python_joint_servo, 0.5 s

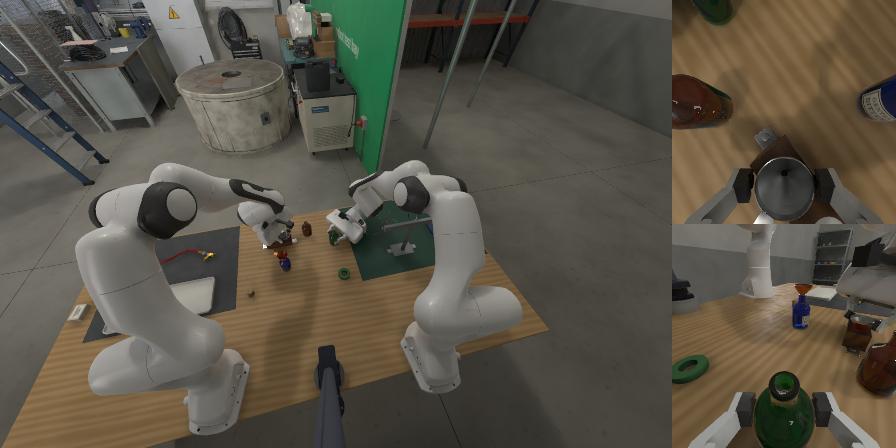R joints -2 55 14 97 54 88 31, 542 -89 907, -58 80 -16, 81 59 0, 47. L joints -7 35 25 118 22 41 54, 573 143 909, -26 -41 -87, -85 53 0, 51. Camera -84 -10 1758, 63 -9 -77, -14 -99 0
right.servo_j([-0.040, 0.952, 0.236, 1.688, 0.941, 1.540, 0.533])
right.gripper.move(0.047)
left.servo_j([-0.129, 0.611, 0.430, 2.062, 0.378, 0.713, 0.948])
left.gripper.move(0.051)

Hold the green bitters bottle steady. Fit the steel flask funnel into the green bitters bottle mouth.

right.servo_j([-0.040, 0.953, 0.236, 1.688, 0.941, 1.541, 0.534])
right.gripper.move(0.039)
left.servo_j([-0.132, 0.587, 0.433, 2.068, 0.381, 0.730, 0.953])
left.gripper.move(0.036)
